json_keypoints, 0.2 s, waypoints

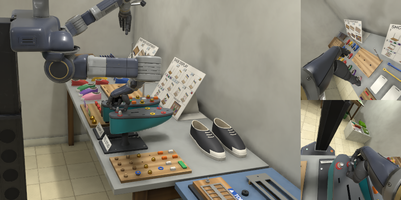R 348 13 154, -4 2 -100, -84 55 5, 4, tips 17 32 106, 19 60 108, 7 44 65, -10 41 57, -22 41 52. L 540 559 429, -1 0 -100, -34 -94 0, 96, tips 15 12 123, 21 -106 124, 4 -106 125, -13 -107 122, -28 -104 102. Base. Camera -42 -1451 753, 33 88 -33, 94 -33 6
{"right": {"points": [353.3, 10.6, 274.4, 358.5, 6.3, 153.9, 338.1, 19.6, 155.1], "thumb": [17.4, 32.4, 106.3], "index": [19.0, 59.9, 107.8], "middle": [6.6, 43.7, 65.0], "ring": [-9.8, 41.3, 57.0], "little": [-21.6, 40.6, 52.2]}, "left": {"points": [540.2, 559.3, 549.1, 519.6, 504.6, 429.3, 559.5, 613.5, 428.8], "thumb": [15.1, 12.0, 123.1], "index": [21.1, -105.7, 124.2], "middle": [4.0, -106.2, 125.3], "ring": [-12.5, -106.9, 121.5], "little": [-28.1, -104.4, 102.2]}, "base": [0.0, 0.0, 0.000]}

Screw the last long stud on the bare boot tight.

{"right": {"points": [352.8, 7.8, 273.9, 354.6, 4.7, 153.5, 342.9, 20.9, 154.6], "thumb": [18.6, 41.9, 101.9], "index": [20.2, 50.8, 103.4], "middle": [6.6, 44.7, 63.0], "ring": [-9.9, 41.4, 56.3], "little": [-21.3, 40.7, 52.0]}, "left": {"points": [540.1, 559.5, 548.6, 519.5, 504.6, 428.9, 559.6, 613.4, 428.3]}}
